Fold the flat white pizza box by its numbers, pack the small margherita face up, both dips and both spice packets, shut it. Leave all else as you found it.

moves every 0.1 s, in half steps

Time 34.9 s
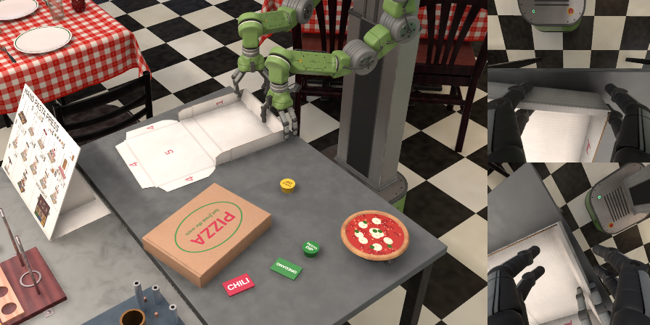C539 R500787705500600501598500518078t519449647i518543645m482547647r482452647e545739767 L523799667500600499556499417111t518564647i518437646m482438647r482564646e592751697

R503510492498438500500t500504500i500494493m500495499r500505500
R503516494498450500500t500504500i500495493m500495497r500505498 Lm500499500
R502520498500468500500t500504500i500496493m500495495r500505496 Li500500501m500499501
R502520500500484500500t500504499i500496493m500495493r500506493
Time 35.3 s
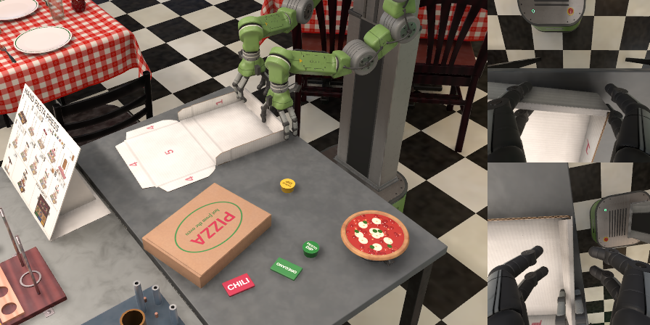C539 R501791704500600500588499548066t519454647i518536637m482541643r482458644e545738766 L523799667500600499556499417112t518564647i518435646m482437647r482564646e592751697

R500520500t500504498i500496493m500495493r500505493 Lm500499500
R500520500t500505496i500495495m500496494r500504494 Lm500499500
R502522502t500506493i500495497m500496493r500504493 Li500502501
R502520502i500495499m500496494r500504494 Lm500498500
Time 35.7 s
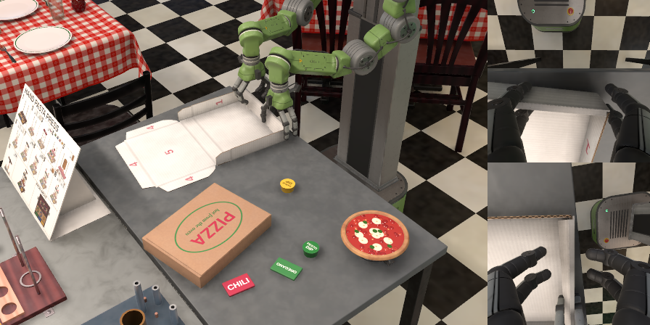C539 R501795704500600500587500549054t518461641i518531631m482535635r482465636e545741767 L523799667500600499556499417113t518564647i518435646m482437647r482564646e592751697

R502520502t500505493m500496495r500504494
R500520500t500504494i500495500m500495497r500504496
R500522500t500505494i500495500m500495499r500504498 Li500503501
R500522502t500504494i500495500r500504499 Lm500498499
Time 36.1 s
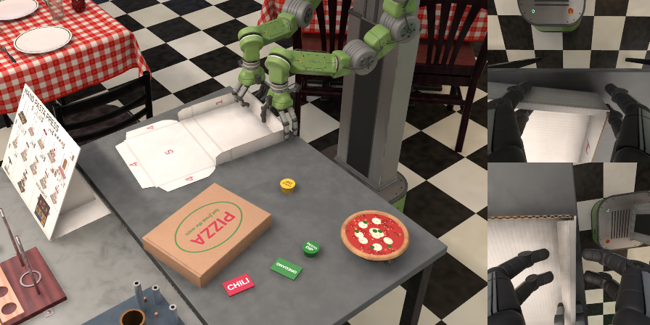C539 R501800704500600500587500549043t518466633i518525631m482529631r482470631e545743767 L523799667500600499556499417113t518564647i518435647m482437647r482564646e592751697

R502522502t500504496i500495500m500495500r500505500
R504524503t500504498i500495500m500495500r500505500
R504522503t500504500i500495500m500495500r500505500 Li500504501
R506516503t500504500i500495500m500495500r500505500
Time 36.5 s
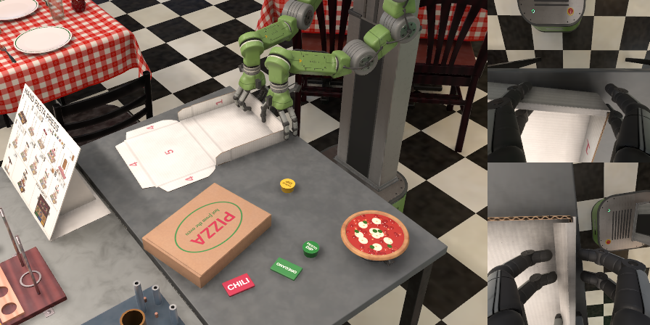C539 R501804704500600500587500549032t518471631i518520631m482524631r482475631e545745767 L523799667500600499556499417112t518564647i518435647m482437647r482564646e592751697

R506506503t500506500i500495500m500495500r500505500 L504496501m500497500
R506504503i500495500m500495500r500501500 L504484501
Rt500505500i500495500m500495500 L502468500
R504502503t500504500i500500499m500495500r500499500 L502454500
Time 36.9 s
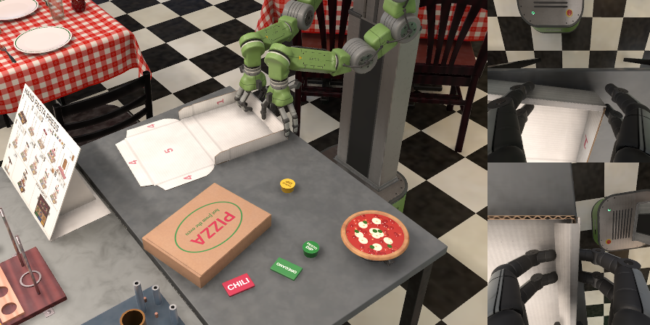C539 R502805704500600500587500549024t518476631i518516631m482519631r482476631e546745768 L523796667501600498556498417109t518564647i518439647m482434647r482564646e592750697

Rt500499500m500495500 L501450504i500499500m500501500
Rt500499500i500500499m500495500 L501452508500504500500i500499499m500502500
Rt500502500i500497499m500498499r500502500 L503470523502510500500i500498499
Rt500509497i500488495m500490494r500512496 L503492537504514503500i500498499
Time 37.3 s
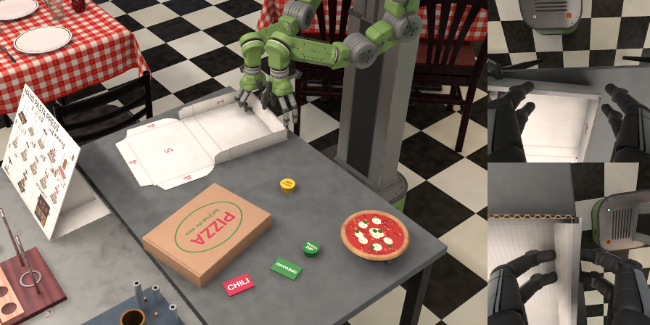C539 R502805705500600500587500549025t518476631i518517631m482515631r482476630e546745768 L523787669501600498553498415110t518564647i518438647m482436647r482564646e592745697

Rt500515493i500480489m500482488r500521490 L503510533504512503500
Rt500517491i500477485m500478485r500524487 L502518516
Ri500483490m500484490 L501520504i500499500
Rt500513494i500485493m500486493r500519489 L504522501
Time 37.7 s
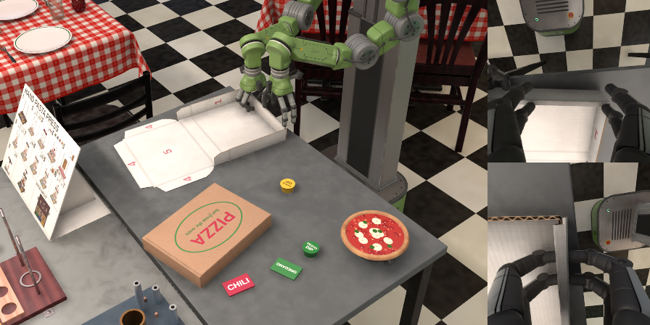C539 R502806705500600500587500549005t519485628i518506626m482506626r482485628e546746768 L523789673498600500548501412111t518564647i518436647m482436646r482564646e594747698

L504526501
L504530501
Rt500512492r500518487 L504530501r500500501
hold
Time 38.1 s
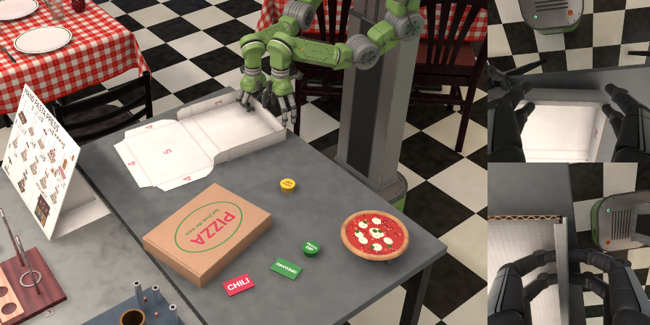C539 R502806705501600500587499549004t519485630i518506627m482506627r482485630e546746768 L523790673497600499548500412112t518564647i518436647m482436646r482564646e594748699

Lm500500501r500500502
hold
Ri500487492m500488493r500518486 L506530501
Rt500508493i500492495m500492496r500514489 L506532501
Rt500506495i500495498m500496499r500511492 L506536499
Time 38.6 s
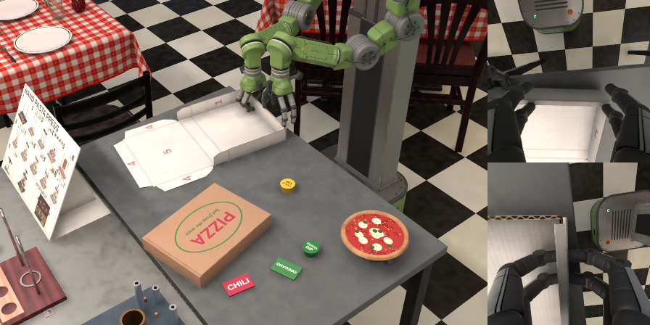C539 R502806705501600500587499549004t519485630i518506627m482506627r482485630e545746768 L523789673497600498548500412112t518564647i518436647m482437646r482564646e594748699

Rt500504496i500498500m500498500r500508493 Lm500499501
Rt499503497i500500501m500500501r500507494 L506536499r500499501
Ri500501501m500502502r500506495
Ri500502501r500505495
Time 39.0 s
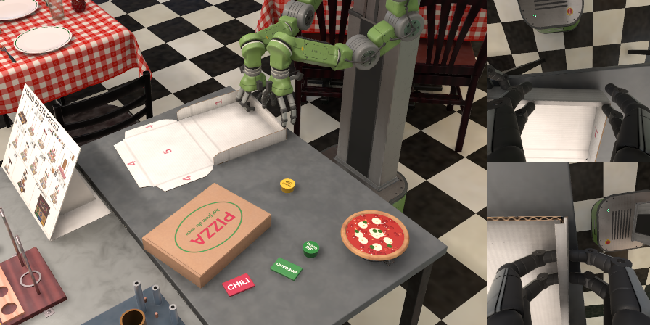C539 R502806705501600500587499549006t519485629i518507628m482506628r482485630e545746768 L523790673497600498548500412112t518564647i518436647m482436646r482564646e594748699

Rt500502498r500504496 L508524501m500499501
Rm500501500 L508512501
Rt500506499i500495500m500496500r500507497 L506496501
Rt500505499 L506482501503498494500r500499501
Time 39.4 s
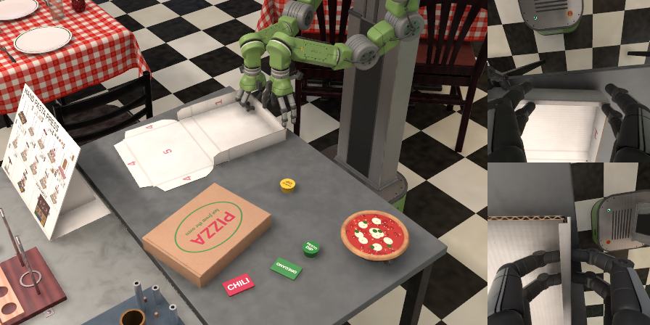C539 R502805705501600500587500549007t518486628i518509630m482509630r482486628e546746768 L523789673499600499548500412112t518564647i518436647m482436647r482564647e594747699

Rr500506498 L504478501
Rm500495498r500505498
Ri500495498 Lm500501499r500500499
hold
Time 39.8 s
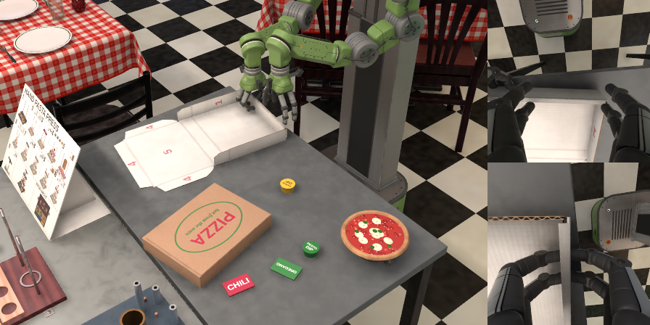C539 R502805705500600500587500549005t518487629i518508631m482508631r482486629e546745768 L524787673500600500548500413112t518564647i518436647m482436647r482563647e593745698

Lr500501499
hold
hold
L504498503
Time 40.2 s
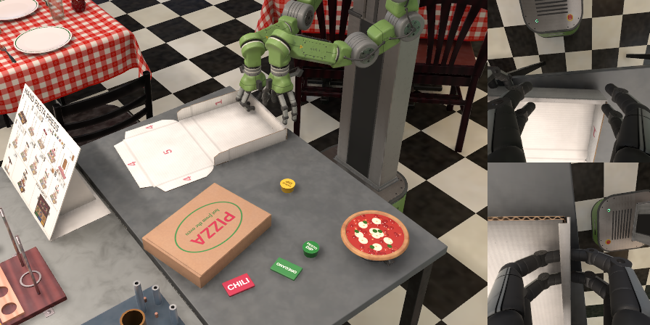C539 R502805705500600500587500549005t518487629i518508631m482508631r482486629e546745768 L523787673500600500549500413112t518564647i518436647m482436646r482564647e593745698

hold
L504498503
hold
hold
Rt500502499i500497498m500497498r500503499 L499500494500492500500t500496500i500504500m500505500r500496500
